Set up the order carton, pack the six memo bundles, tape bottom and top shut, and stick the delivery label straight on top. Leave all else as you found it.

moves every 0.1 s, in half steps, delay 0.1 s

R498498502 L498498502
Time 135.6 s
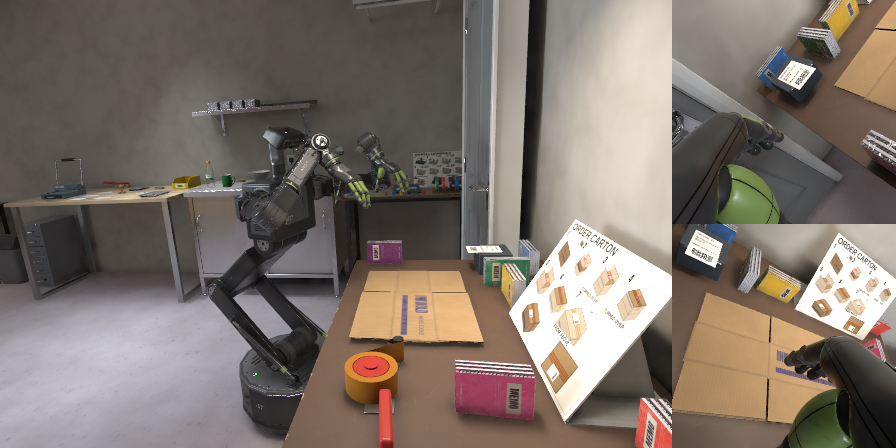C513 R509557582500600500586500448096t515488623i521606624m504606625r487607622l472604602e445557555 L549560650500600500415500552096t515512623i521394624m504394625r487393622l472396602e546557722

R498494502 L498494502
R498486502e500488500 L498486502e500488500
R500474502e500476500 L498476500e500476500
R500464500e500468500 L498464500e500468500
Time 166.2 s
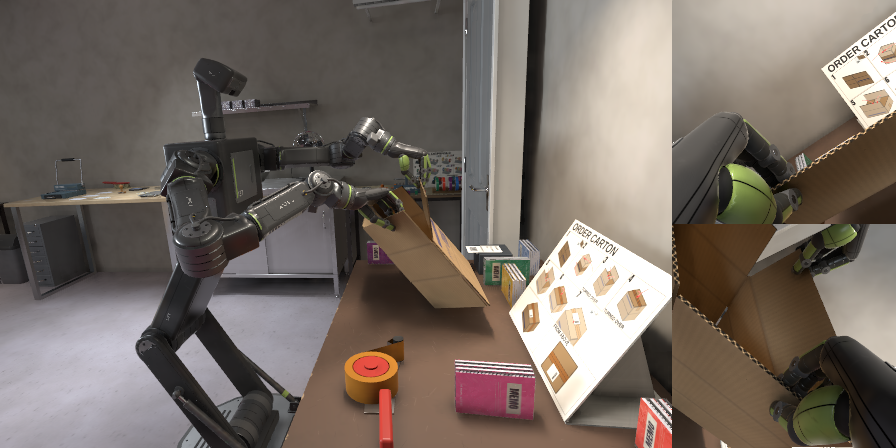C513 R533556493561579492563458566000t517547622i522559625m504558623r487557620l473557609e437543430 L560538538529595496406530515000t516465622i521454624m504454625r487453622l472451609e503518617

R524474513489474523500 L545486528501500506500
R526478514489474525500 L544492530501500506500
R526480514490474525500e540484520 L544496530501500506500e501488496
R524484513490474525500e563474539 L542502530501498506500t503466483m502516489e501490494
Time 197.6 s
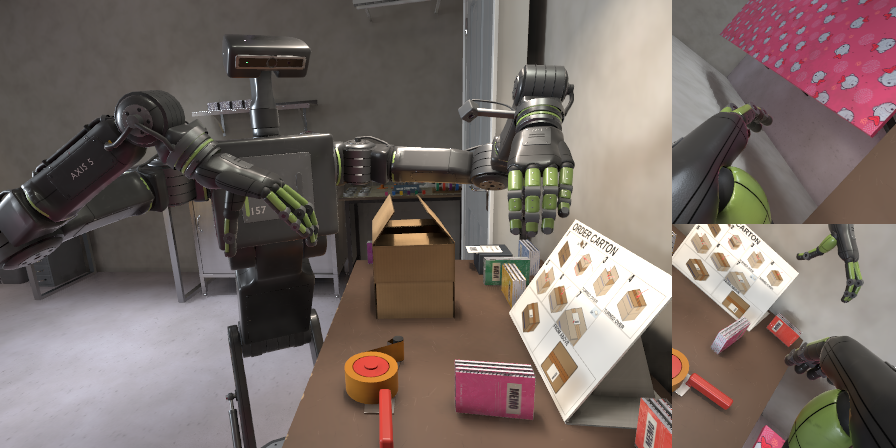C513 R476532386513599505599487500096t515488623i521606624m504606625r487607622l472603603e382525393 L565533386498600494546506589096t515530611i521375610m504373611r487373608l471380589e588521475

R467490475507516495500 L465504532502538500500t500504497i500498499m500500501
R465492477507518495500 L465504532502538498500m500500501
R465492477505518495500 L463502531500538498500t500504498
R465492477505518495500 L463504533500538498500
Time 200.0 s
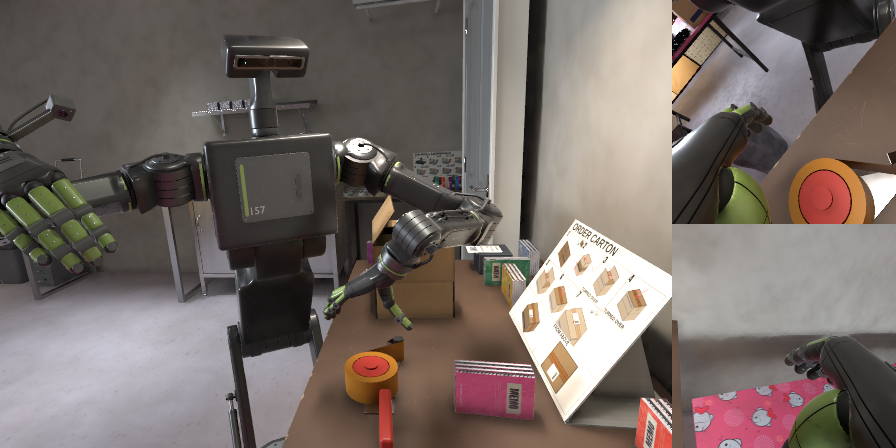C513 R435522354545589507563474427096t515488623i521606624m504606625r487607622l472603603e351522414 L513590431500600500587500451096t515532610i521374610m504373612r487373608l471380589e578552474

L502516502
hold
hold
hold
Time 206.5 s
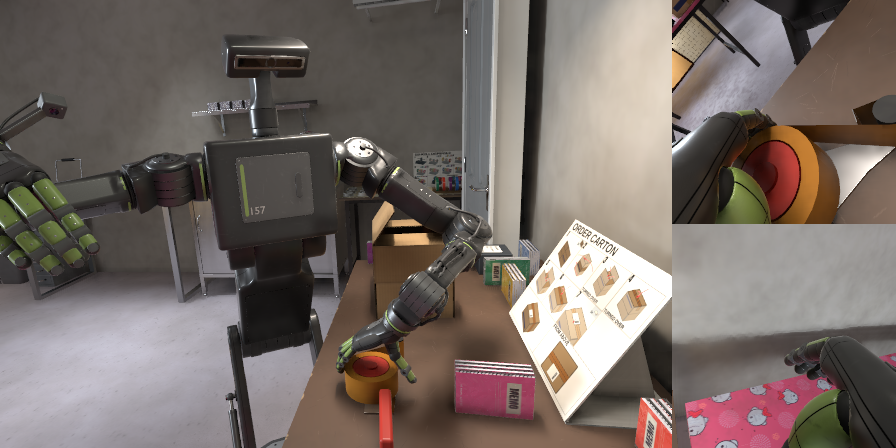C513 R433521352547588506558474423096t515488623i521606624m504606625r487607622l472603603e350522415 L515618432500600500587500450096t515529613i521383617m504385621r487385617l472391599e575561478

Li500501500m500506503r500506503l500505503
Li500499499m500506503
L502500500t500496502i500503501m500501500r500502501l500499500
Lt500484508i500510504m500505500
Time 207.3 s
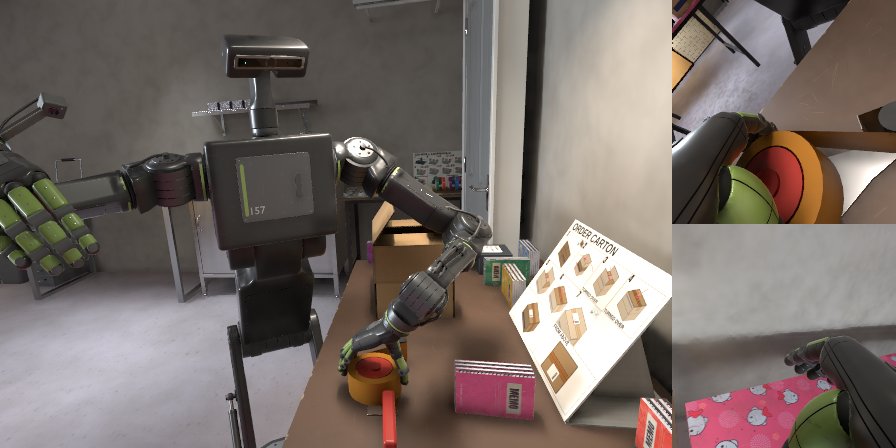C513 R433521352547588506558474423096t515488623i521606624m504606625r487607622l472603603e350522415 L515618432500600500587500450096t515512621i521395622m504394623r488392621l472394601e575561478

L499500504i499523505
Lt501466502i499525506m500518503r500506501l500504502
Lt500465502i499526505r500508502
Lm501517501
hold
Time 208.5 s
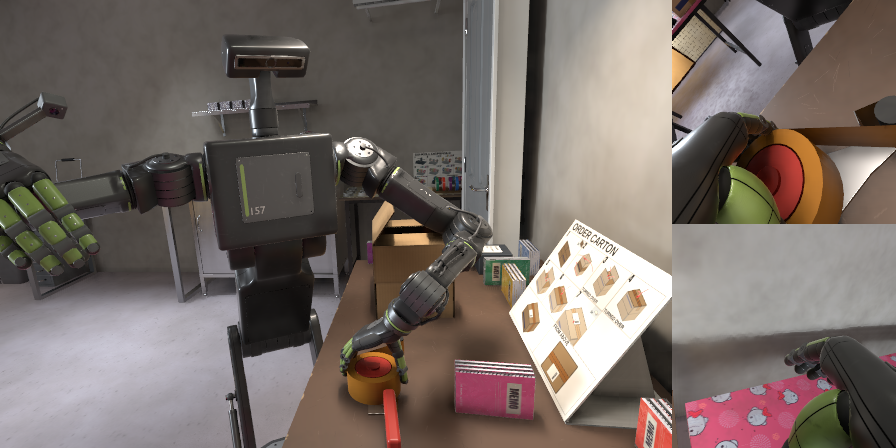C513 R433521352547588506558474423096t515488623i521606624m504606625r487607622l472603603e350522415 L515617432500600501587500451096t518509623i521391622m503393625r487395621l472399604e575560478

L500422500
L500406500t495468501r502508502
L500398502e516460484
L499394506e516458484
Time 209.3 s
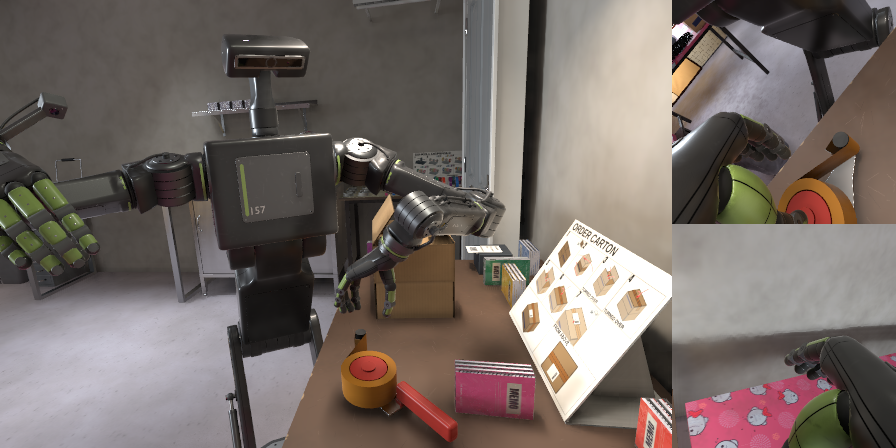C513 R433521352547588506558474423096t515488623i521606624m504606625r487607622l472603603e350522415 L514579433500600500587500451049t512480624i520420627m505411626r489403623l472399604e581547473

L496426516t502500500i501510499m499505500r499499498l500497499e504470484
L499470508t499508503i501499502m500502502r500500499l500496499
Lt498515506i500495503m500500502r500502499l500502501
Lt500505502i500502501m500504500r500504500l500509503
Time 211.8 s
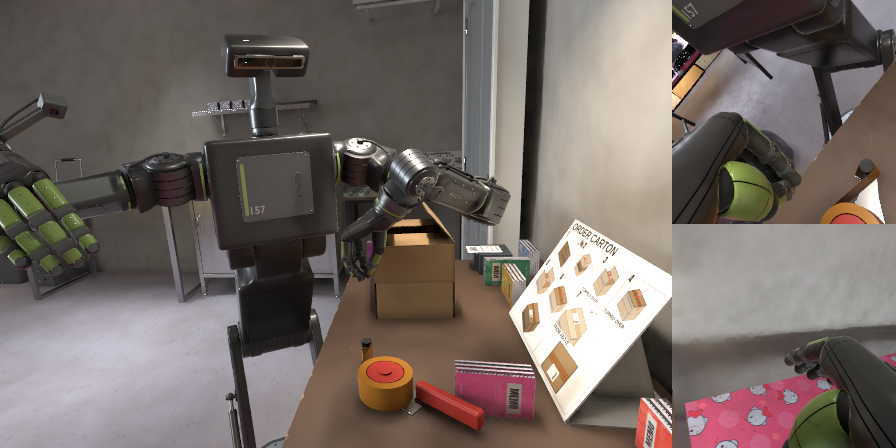C513 R433521352547588506558474423096t515488623i521606624m504606625r487607622l472603603e350522415 L513564436500600500587500451000t512454622i522450625m504447625r488449622l472447609e582540470

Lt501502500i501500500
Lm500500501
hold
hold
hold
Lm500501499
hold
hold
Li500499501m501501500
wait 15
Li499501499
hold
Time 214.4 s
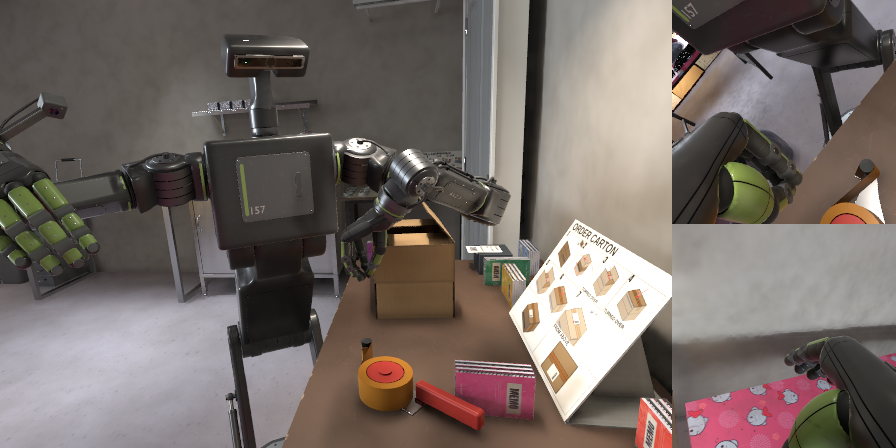C513 R433521352547588506558474423096t515488623i521606624m504606625r487607622l472603603e350522415 L513564436500600500587500451000t513455622i523450626m504446625r488449622l472447609e582540470

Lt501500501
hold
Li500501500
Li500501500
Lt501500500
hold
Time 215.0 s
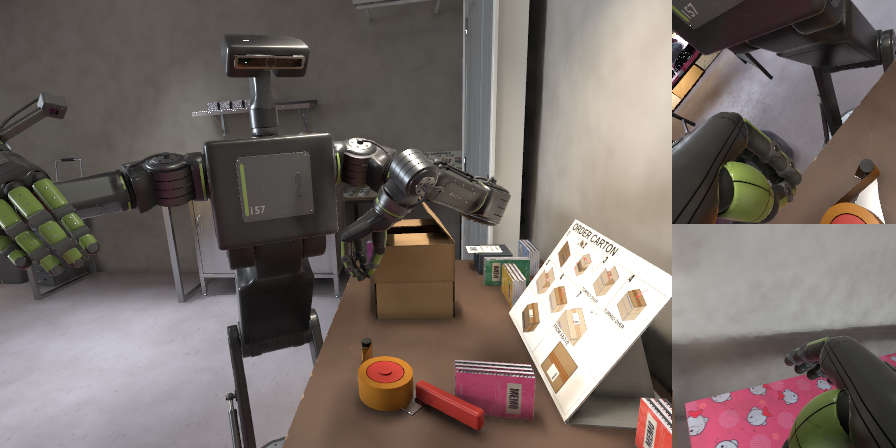C513 R433521352547588506558474423096t515488623i521606624m504606625r487607622l472603603e350522415 L513564436500600500587500451000t513455622i523449626m504446625r488449622l472447609e582540470

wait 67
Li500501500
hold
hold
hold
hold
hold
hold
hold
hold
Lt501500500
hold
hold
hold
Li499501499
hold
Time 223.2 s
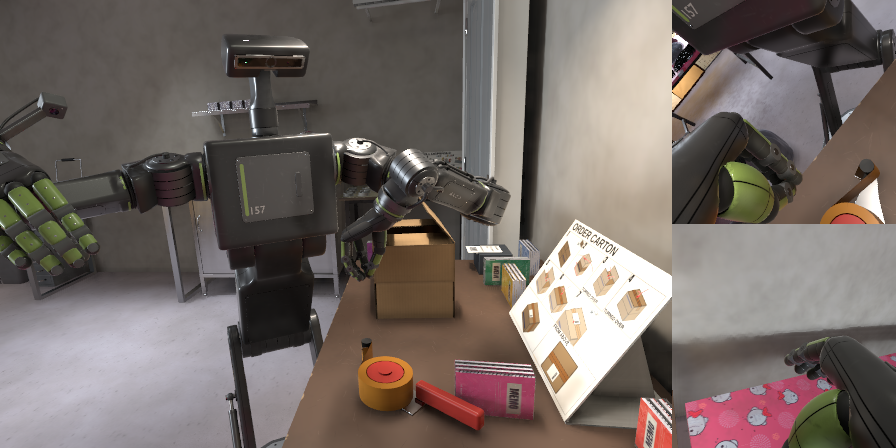C513 R433521352547588506558474423096t515488623i521606624m504606625r487607622l472603603e350522415 L513564436500600500587500451000t513456622i523449626m504446625r488449622l472447609e582540470

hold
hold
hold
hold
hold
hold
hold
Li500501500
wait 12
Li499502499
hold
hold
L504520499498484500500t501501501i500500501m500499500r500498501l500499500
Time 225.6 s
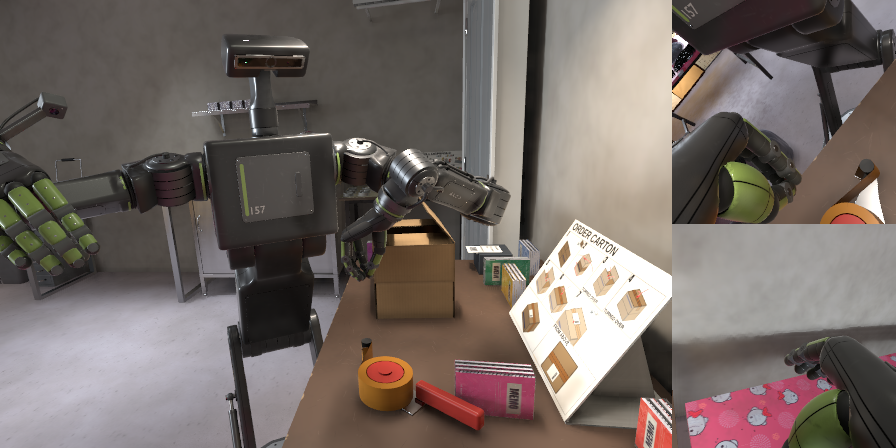C513 R433521352547588506558474423096t515488623i521606624m504606625r487607622l472603603e350522415 L513564436500600500587500451000t513456622i522449625m504446625r488449622l472447609e582540470

L509540493498468500500t498522504i502480504m499479502r498478504l495481502
L511548491500464500500t499554500i502449499m499446496r498444498l493453495
L512550489500464502500t499570489i503432488m500435488r499432487l499436479
L512548489500462502500t502558484i499444483r501450485
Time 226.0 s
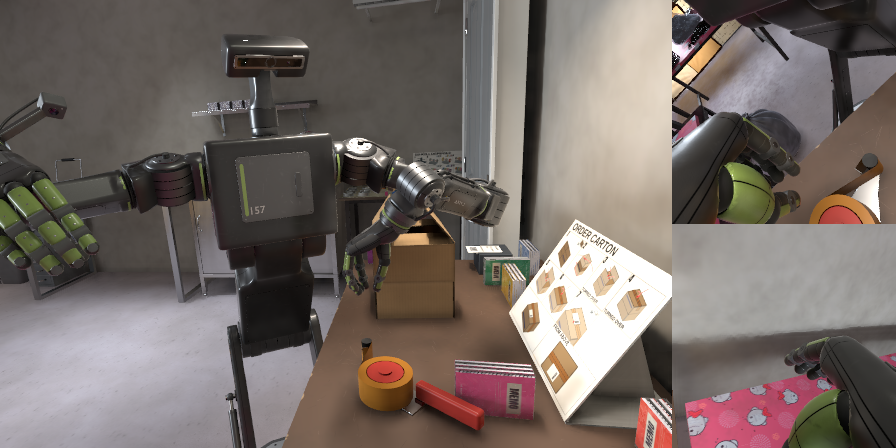C513 R433521352547588506558474423096t515488623i521606624m504606625r487607622l472603603e350522415 L515572434501600500595500468032t511475626i524430629m503426628r486427626l467428611e584543477

L512548489498462500500t506533485i497470485r502476488
L510548489498464500500t504512493i497489492m500490494r501490493l502492492
L509548491498464500500t503503497i498497496
L511548491498462500500i499499498
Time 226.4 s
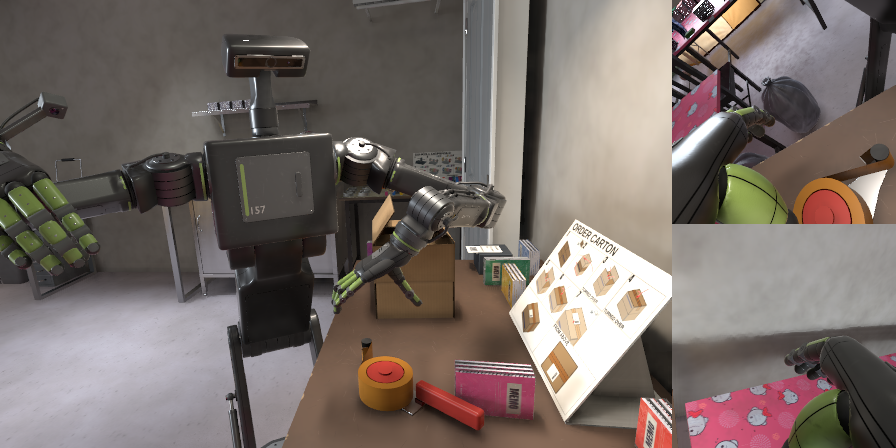C513 R433521352547588506558474423096t515488623i521606624m504606625r487607622l472603603e350522415 L517583431500600500600500496096t516533611i522375612m504377614r487376610l470380589e585546486

L511548491500462500500t500500499
L512548489500464500500t496499499
L510544489498466500500t499500500
L505526495498480500500
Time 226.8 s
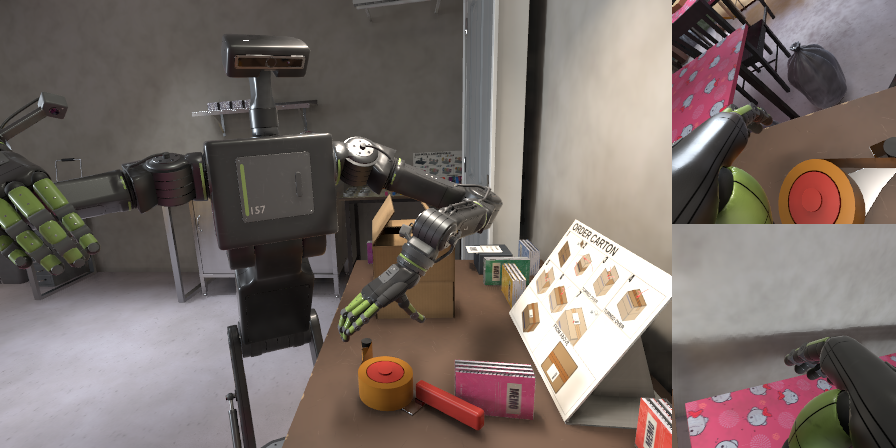C513 R433521352547588506558474423096t515488623i521606624m504606625r487607622l472603603e350522415 L519594429500600501597500524096t516533610i521374610m504374612r487373608l470378587e586548493

hold
hold
hold
L502498502
hold
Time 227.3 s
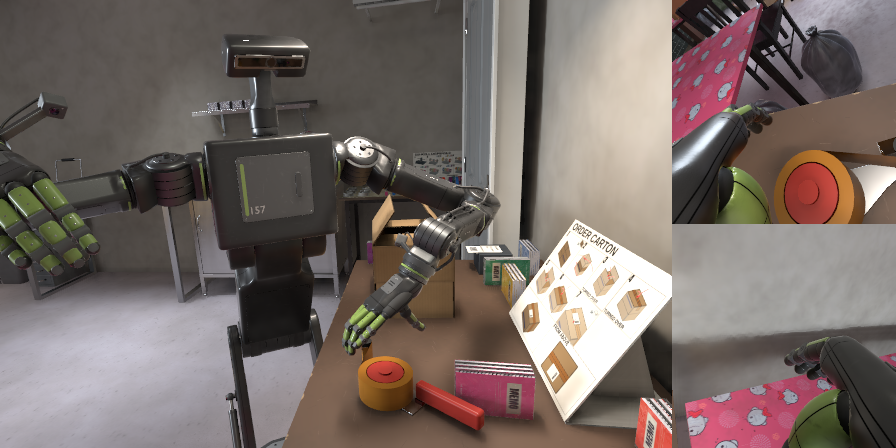C513 R433521352547588506558474423096t515488623i521606624m504606625r487607622l472603603e350522415 L520598428500600500594500533096t515533610i521374610m504374612r487373608l470378587e585549495

hold
Le506486497
Le511470491
L500498502e514464490
L500498502500498502500e512464489
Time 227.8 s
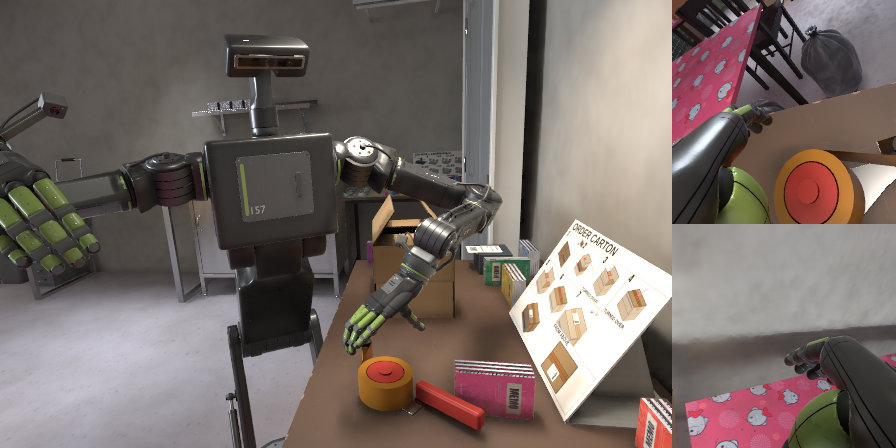C513 R433521352547588506558474423096t515488623i521606624m504606625r487607622l472603603e350522415 L520598428500600500595500533096t515533610i521374610m504374612r487373608l470378587e587546494

Le510464487
Le510464487
Le508466487
Le506468487
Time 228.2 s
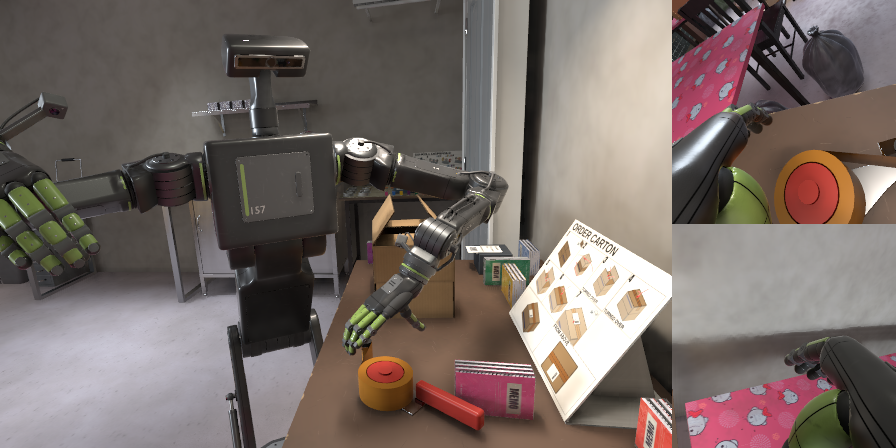C513 R433521352547588506558474423096t515488623i521606624m504606625r487607622l472603603e350522415 L520598428500600500594500533096t515533610i521374610m504374612r487373608l470378587e589538492

hold
hold
hold
hold
hold
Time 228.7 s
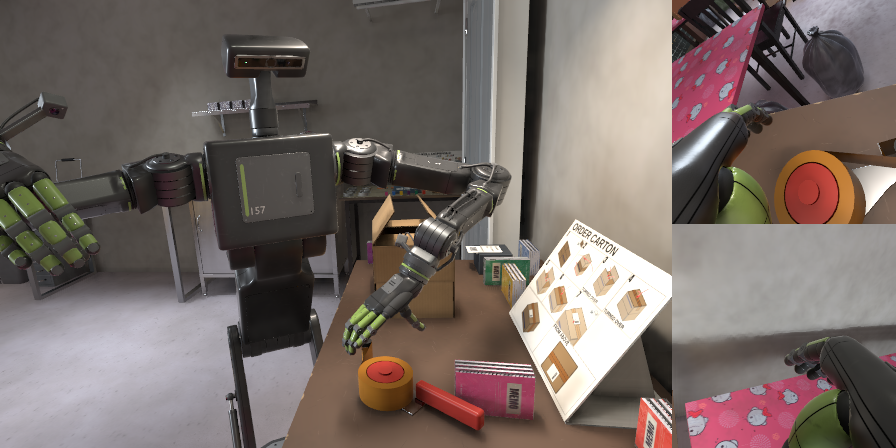C513 R433521352547588506558474423096t515488623i521606624m504606625r487607622l472603603e350522415 L520598428500600500594500533096t515533610i521374610m504374612r487373608l470378587e590534490

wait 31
L499524504
L501550504
L501558504
L501556504e493516491
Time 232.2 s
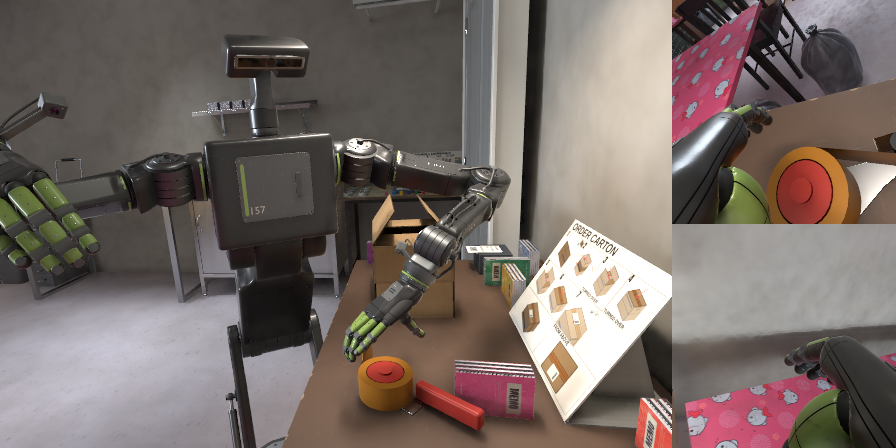C513 R433521352547588506558474423096t515488623i521606624m504606625r487607622l472603603e350522415 L520603428500600500594500533096t515533610i521374610m504374612r487373608l470378587e589536490

L502548502
L500540502
L499536504
L502532502
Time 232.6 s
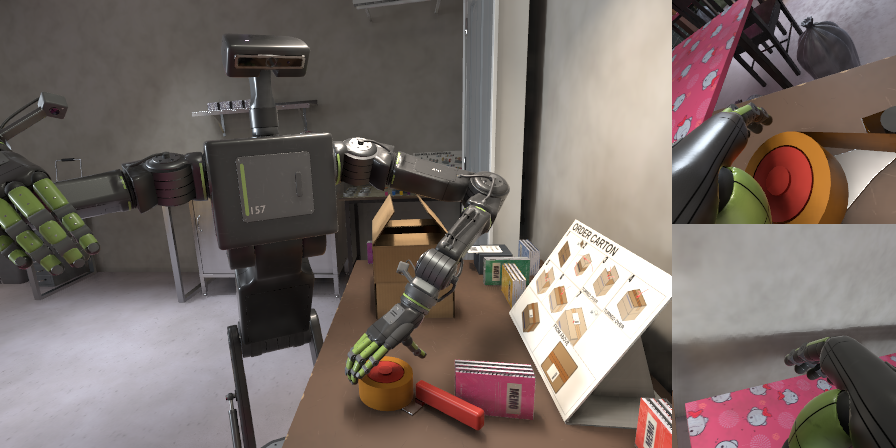C513 R433521352547588506558474423096t515488623i521606624m504606625r487607622l472603603e350522415 L520614428500600500594500533096t515533610i521374610m504374612r487373608l470378587e588540489

L500518502
L500504502
hold
hold
hold
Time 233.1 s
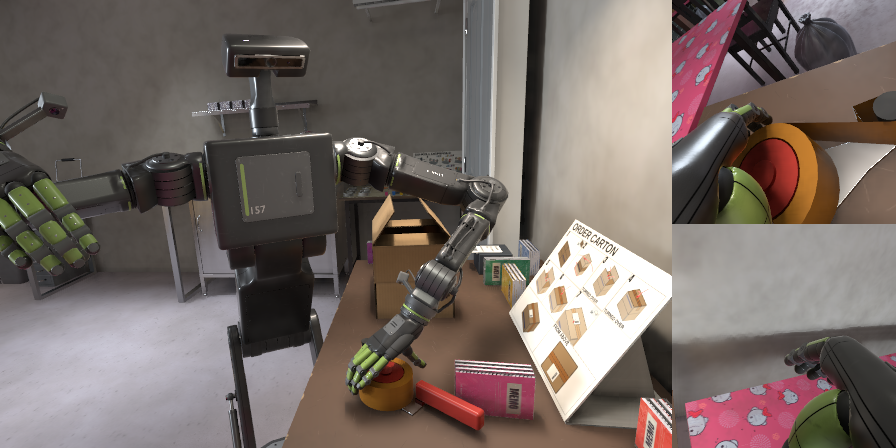C513 R433521352547588506558474423096t515488623i521606624m504606625r487607622l472603603e350522415 L520619428500600500594500533096t515533610i521374610m504374612r487373608l470378587e587542488

hold
Lt500496503i500505504m500505504r500504504l501505505
Lt500494504
Li500505504m500505504r500504504
Li500505504m500505504r500505504l501503503
Li500505504m500505504r500506504l501503503
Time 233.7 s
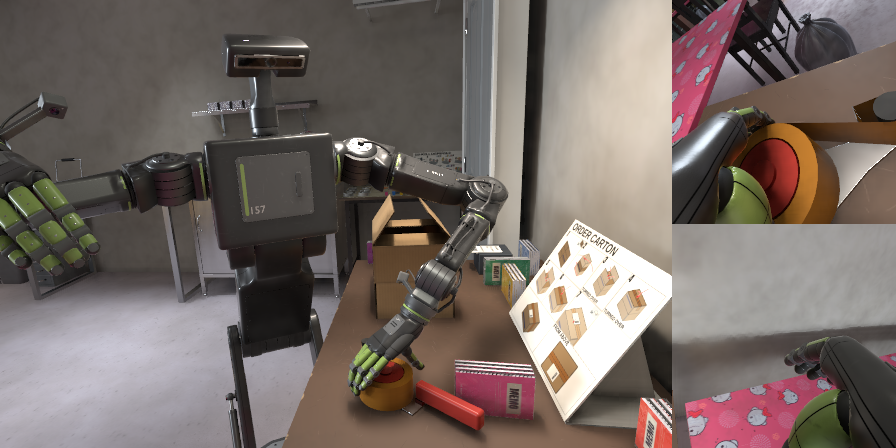C513 R433521352547588506558474423096t515488623i521606624m504606625r487607622l472603603e350522415 L520619428500600500594500533096t515528614i521379614m504379616r487377612l471383592e587542488

Lt500499501i500505504m500505504r500506504l500504503
Lt500498501i500501500m500505503r500506504l500505504
Lt500497502i500500499m500506503r500505503l500505504
Lt500496502m500506503r500505503l500506505
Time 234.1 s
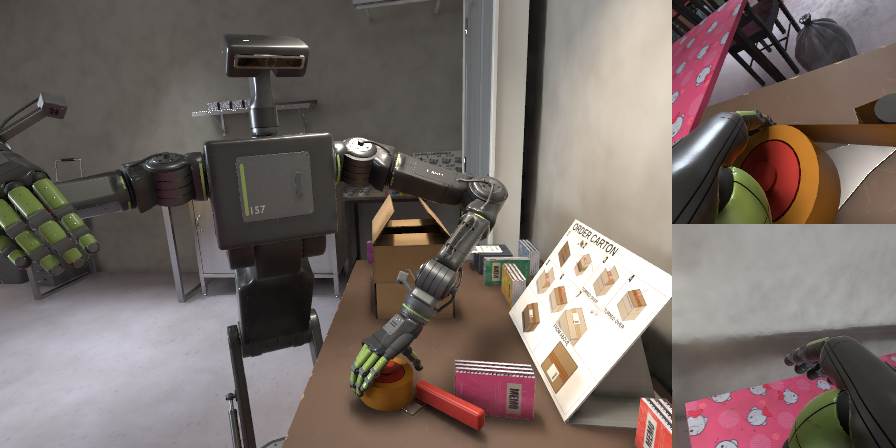C513 R433521352547588506558474423096t515488623i521606624m504606625r487607622l472603603e350522415 L520619428500600500594500533096t515525616i521382617m504385621r487385617l472388596e587542488

Lt500496503m500505503r500505503l500505504
Lt500495503i500499500m500499500r500505503l500504503
Lm500499499r500505503l500506504
Lt500496502i500499500r500501500
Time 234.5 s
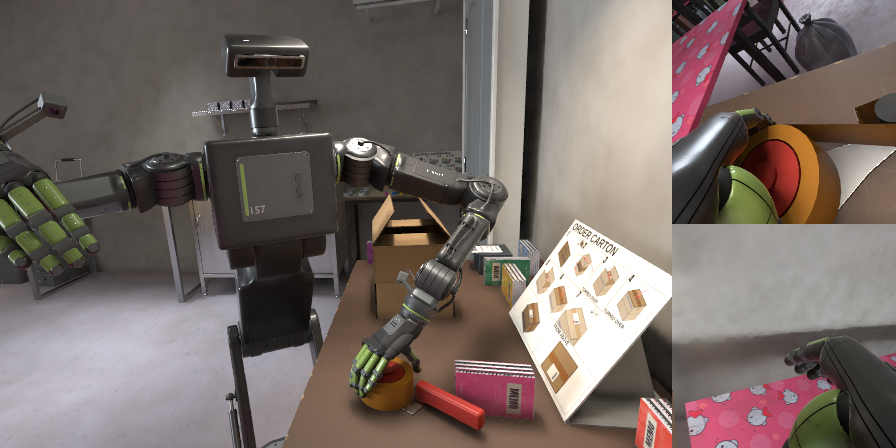C513 R433521352547588506558474423096t515488623i521606624m504606625r487607622l472603603e350522415 L520619428500600500594500533096t515521618i521381616m504388623r487390620l472393601e587542488

Lt500494503
Ll501500500
Lt500495502l500499500
Lt500498501i500502501r500499500l500497498
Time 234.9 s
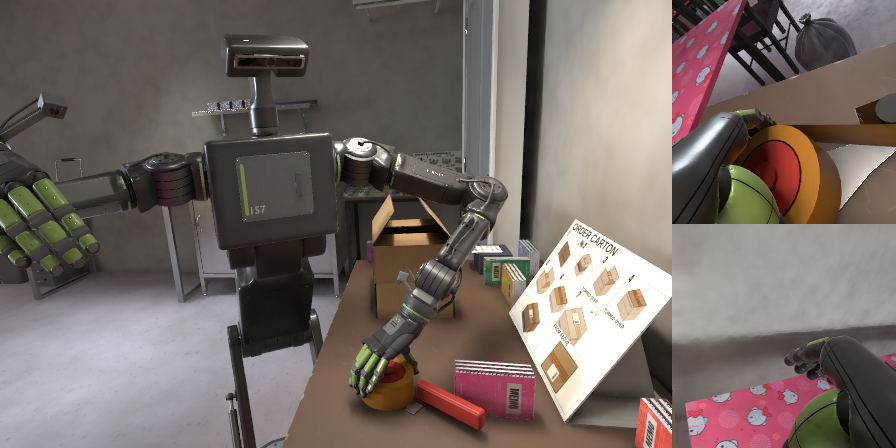C513 R433521352547588506558474423096t515488623i521606624m504606625r487607622l472603603e350522415 L520619428500600500594500533096t515516621i521380616m504387621r487391620l472397603e587542488

Lt500482503i499511504m500505501r500501500l500496497
Lt501464504i499519507m500511502r501504501
Lt501452500i499523506m500514502r501507502
Lt501459500i499521506m500514502l500499499
Lr501507502
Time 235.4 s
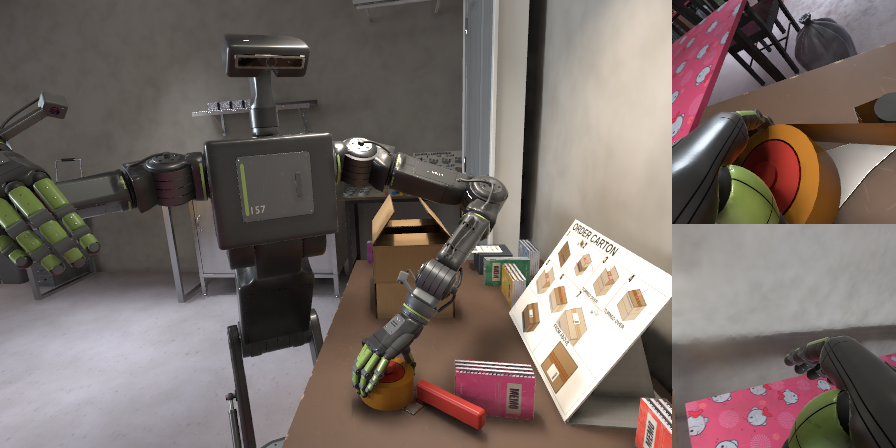C513 R433521352547588506558474423096t515488623i521606624m504606625r487607622l472603603e350522415 L520619428500600500594500533096t516504624i521388619m504389622r487391620l472395602e587542488

Li499518505
Lm501514502l500499499
Lt499462499
hold
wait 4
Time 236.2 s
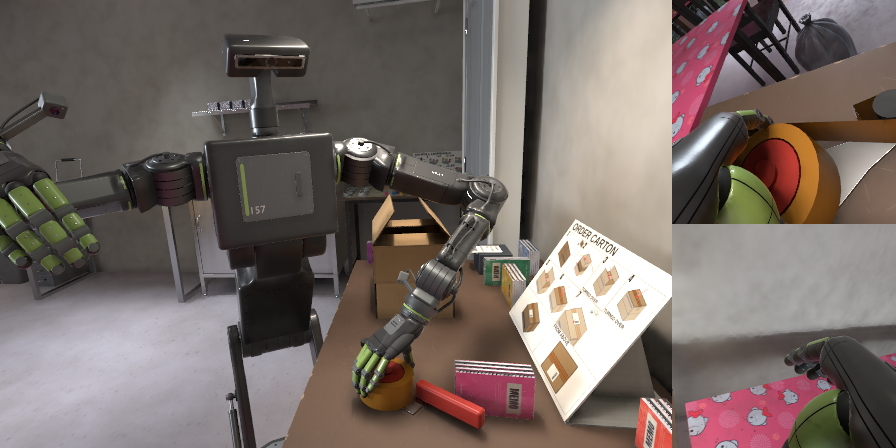C513 R433521352547588506558474423096t515488623i521606624m504606625r487607622l472603603e350522415 L520619428499600500594501533096t517504624i522387618m504388622r487391620l472396602e587542488

hold
Lt497462499m501516502
hold
Lt496463499l501500500
hold
hold
hold
Lt495463499r502508502
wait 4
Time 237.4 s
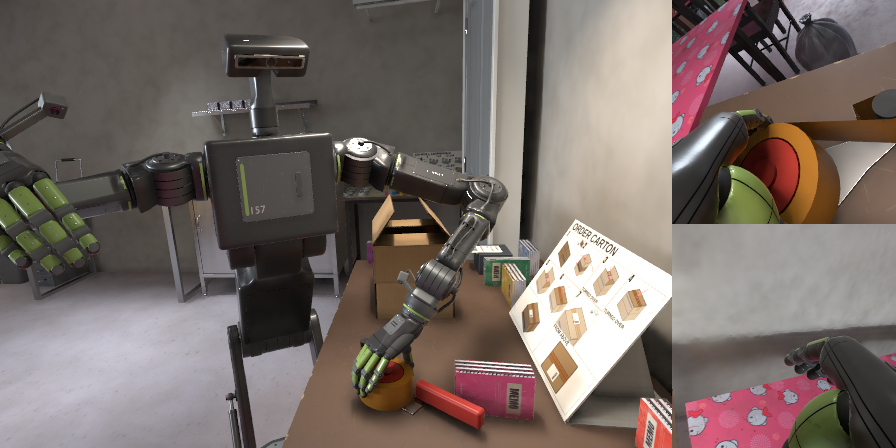C513 R433521352547588506558474423096t515488623i521606624m504606625r487607622l472603603e350522415 L520619428499600500594501533096t516504624i522387618m504388622r487390620l472395602e587542488

hold
Lt495463499l501501500
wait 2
L500484502
L500470502
L500460498
L500460502
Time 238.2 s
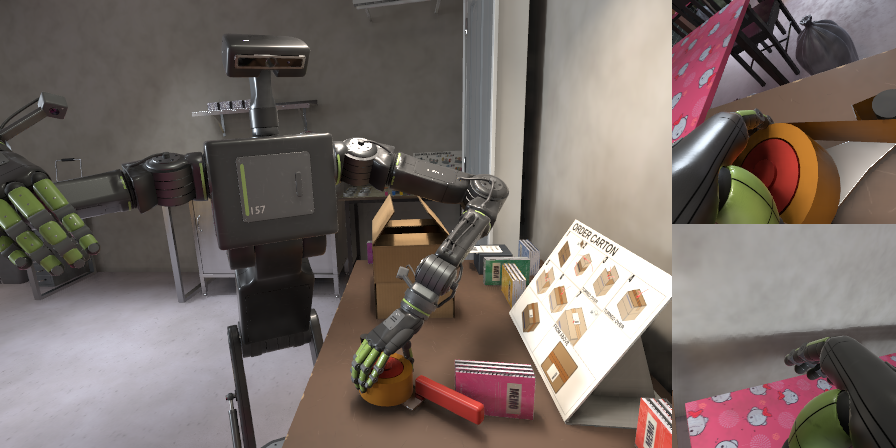C513 R433521352547588506558474423096t515488623i521606624m504606625r487607622l472603603e350522415 L520616428500600500594500533096t516504624i522387618m504388622r487391620l472395602e588541489

L500474502
hold
Lt494464499i498519506m501516502l501502501
hold
hold
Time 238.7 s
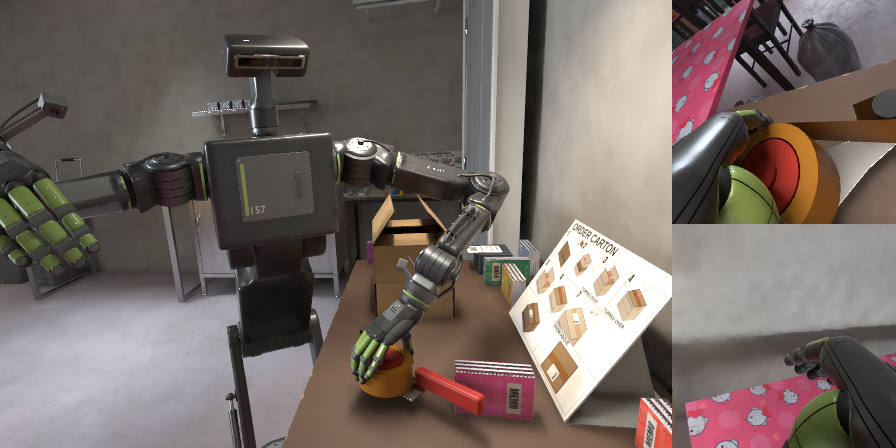C513 R433521352547588506558474423096t515488623i521606624m504606625r487607622l472603603e350522415 L520611428500600500594500533096t515504624i521386618m504388622r487391620l472395602e588539489

hold
hold
Lr503509503
hold
hold
Lr502511503
hold
hold
hold
hold
hold
hold
hold
hold
hold
hold
hold
Lt494465499r502510503l502502501
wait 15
Li498518506l502503501
hold
L500472502
L500436502
L499412504
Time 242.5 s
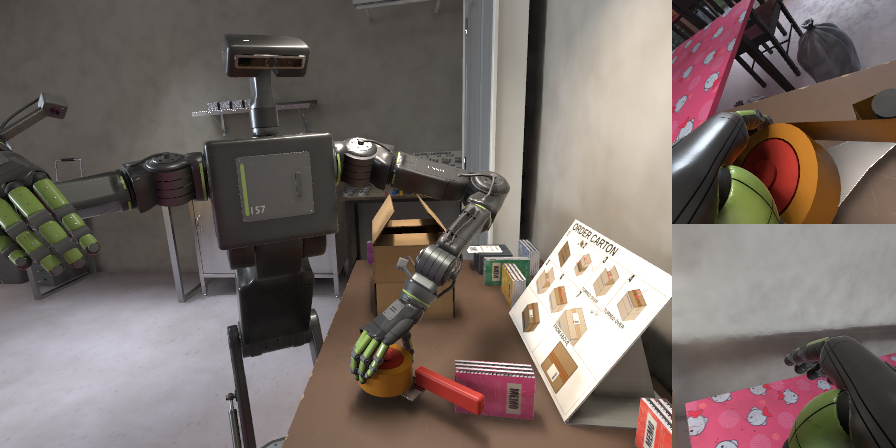C513 R433521352547588506558474423096t515488623i521606624m504606625r487607622l472603603e350522415 L520611428500600500594500533096t515504624i521386618m504388622r487391620l472396602e589538489

L499408506
L499406508
L497404510e507462505
L496402512e507460505
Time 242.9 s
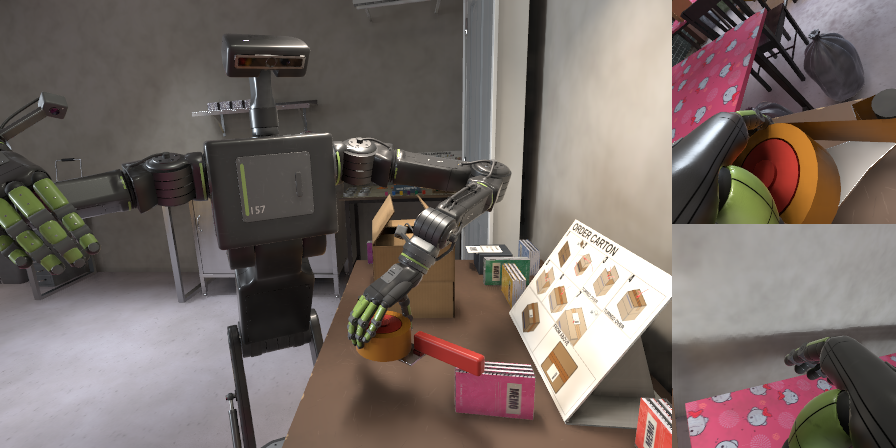C513 R433521352547588506558474423096t515488623i521606624m504606625r487607622l472603603e350522415 L520590429500600500594500533096t515504624i521386618m504388622r487391620l472396602e591531492

L496402514e505462505
L494398517
L493396519
L493394521
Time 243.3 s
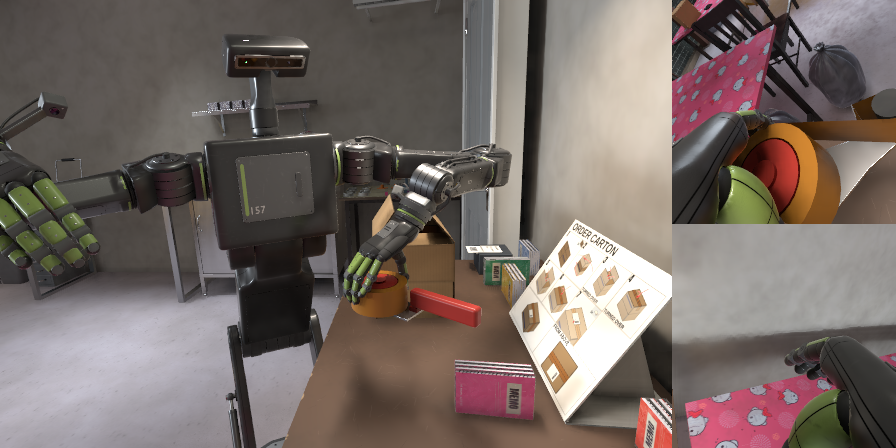C513 R433521352547588506558474423096t515488623i521606624m504606625r487607622l472603603e350522415 L519572431500600500594500533096t515504624i521386618m504388622r487391620l472396602e592523494

L493394521
L493394521
L493396521t494466499r503510503l503504501e497460490
L494422515e497468490
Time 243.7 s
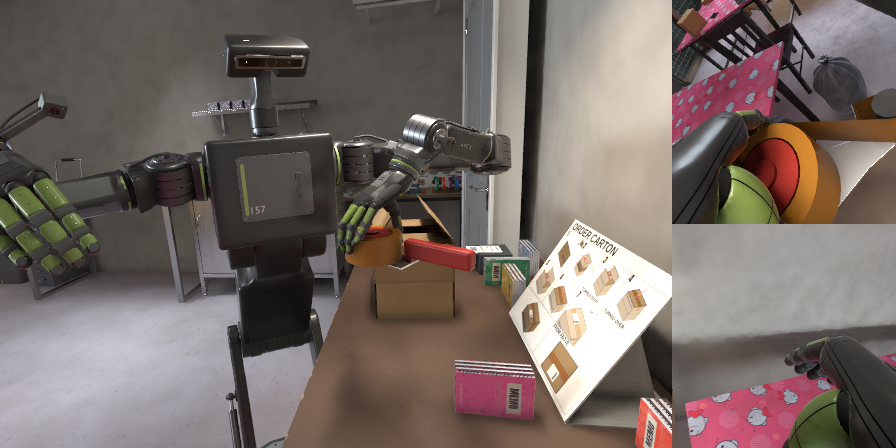C513 R433521352547588506558474423096t515488623i521606624m504606625r487607622l472603603e350522415 L517547436500600500594500533096t515504624i521386618m504388622r487391620l472396602e593515494

L497464508e499486494
Lm500517502r503509502
hold
L502496502
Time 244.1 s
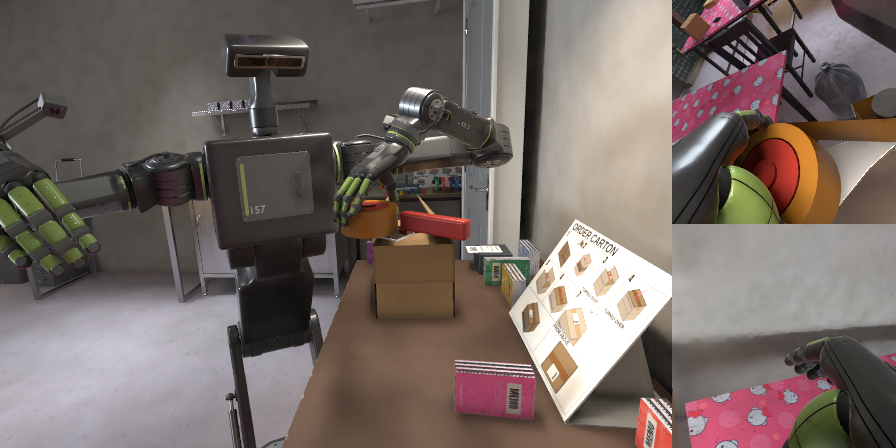C513 R433521352547588506558474423096t515488623i521606624m504606625r487607622l472603603e350522415 L517537438500600500594500533096t515504624i521386618m504388622r487390620l472396603e592511493

Lr502510503
hold
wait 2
B499500501
B497501506
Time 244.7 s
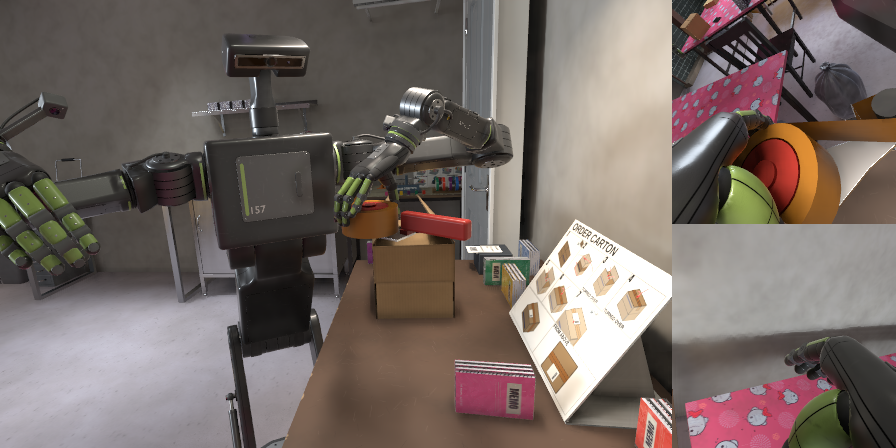C513 R433521352547588506558474423096t515488623i521606624m504606625r487607622l472603603e350522415 L517537438500600500594500533096t515504624i521386618m504388622r487391620l472396603e592511493

B493502514
B488503523
B483504532
B479504539
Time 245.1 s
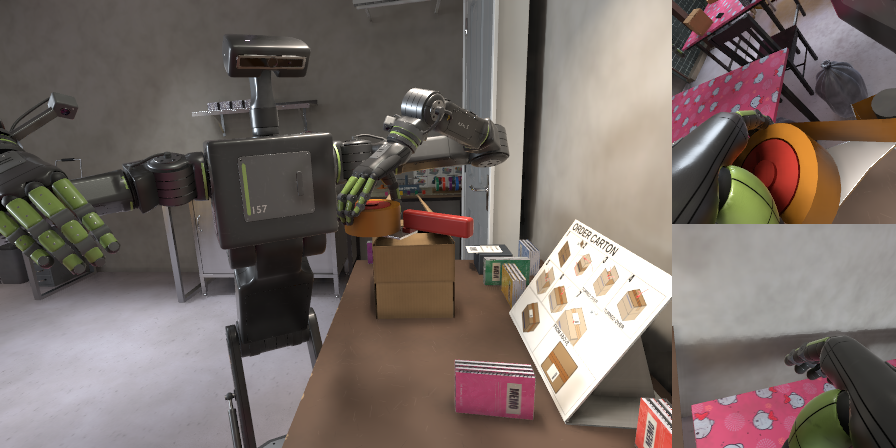C513 R437522352547588507560474424096t515488623i521606624m504606625r487607622l472603603e353522414 L518537441500600500593500536096t515504624i521386618m504388622r487391620l472396603e592511501

B476505546
B473506553
B469506560
B466506565
